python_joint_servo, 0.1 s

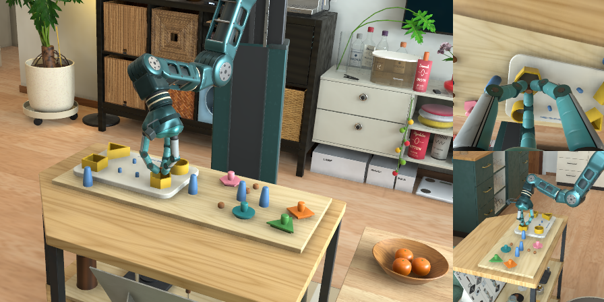R joints 29 20 87 39 -99 103, 478 -166 73, 1 0 -100, -55 -84 0, 10, tips 0 -11 152, 11 6 152, -14 8 153. Torso joints 702. Base. Camera 1721 159 647, -92 -12 -38, -16 98 7
arm.servo_j([0.502, 0.341, 1.514, 0.683, -1.727, 1.797])
arm.gripper.move(0.010)
arm.move_thumb(0.000, -0.011, 0.152)
arm.move_index(0.011, 0.006, 0.152)
arm.move_middle(-0.014, 0.008, 0.153)
torso.move(0.702)
base.move(0.000, 0.000, 0.000)

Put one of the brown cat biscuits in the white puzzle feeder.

arm.servo_j([0.502, 0.345, 1.493, 0.682, -1.717, 1.791])
arm.gripper.move(0.000)
arm.move_thumb(0.000, -0.002, 0.147)
arm.move_index(-0.002, -0.001, 0.144)
arm.move_middle(-0.001, 0.000, 0.145)
